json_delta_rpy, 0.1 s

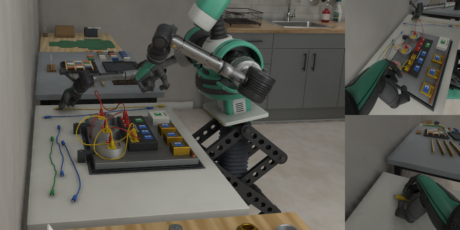R 682 -352 8, 53 -1 -85, -4 -100 -1, 11, tips 18 28 106, 17 66 108, 7 43 74, -10 40 66, -21 39 59. L 396 369 262, -42 -13 -90, -73 64 25, 12, tips 18 -28 106, 17 -66 108, 7 -43 74, -10 -41 66, -22 -39 60. Base. Camera 766 1971 680, -24 -93 -29, -97 24 4

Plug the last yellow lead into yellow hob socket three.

{"right": {"position": {"x": 0.1, "y": 0.1, "z": -2.1}}}
